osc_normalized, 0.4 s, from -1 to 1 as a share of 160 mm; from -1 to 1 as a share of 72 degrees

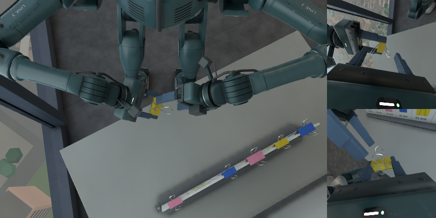R 376 -1 186, -1 71 -71, 92 -26 -28, 50. L 376 42 226, 0 -71 -71, 1 71 -71, 77. Base. Camera 587 25 1003, -24 0 -97, -4 100 1

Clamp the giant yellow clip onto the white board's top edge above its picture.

[0.000, 0.000, 0.000, 0.002, -0.165, 0.169, 0.26, 0.005, -0.115, -0.109, 0.000, 0.000, 0.000, 0.15, 0.000, 0.000, 0.000]
